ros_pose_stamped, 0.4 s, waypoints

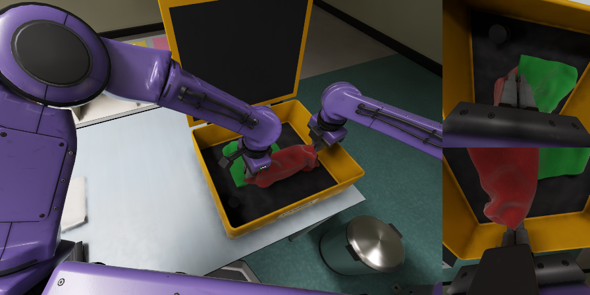R 531 -270 120, 8 -14 -99, 86 51 0, 6. L 412 -48 120, 0 0 -100, 89 46 0, 7. Base. Head 6 54. Camera 123 7 643, 58 6 -81, 10 -100 0
right_pose: {position: {x: 0.5307, y: -0.2701, z: 0.1201}, orientation: {x: 0.492, y: 0.867, z: -0.041, w: 0.070}}
right_gripper: {position: 0.0064}
left_pose: {position: {x: 0.4120, y: -0.0484, z: 0.1197}, orientation: {x: 0.521, y: 0.853, z: 0.000, w: 0.000}}
left_gripper: {position: 0.0069}
base: {forward: 0.0000, left: 0.0000, turn_left: 0.000}
head: {pan: 0.100, tilt: 0.950}

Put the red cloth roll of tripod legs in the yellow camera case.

right_pose: {position: {x: 0.5295, y: -0.2715, z: 0.0855}, orientation: {x: 0.489, y: 0.868, z: -0.040, w: 0.071}}
right_gripper: {position: 0.0050}
left_pose: {position: {x: 0.4108, y: -0.0492, z: 0.0847}, orientation: {x: 0.518, y: 0.855, z: -0.004, w: 0.003}}
left_gripper: {position: 0.0051}
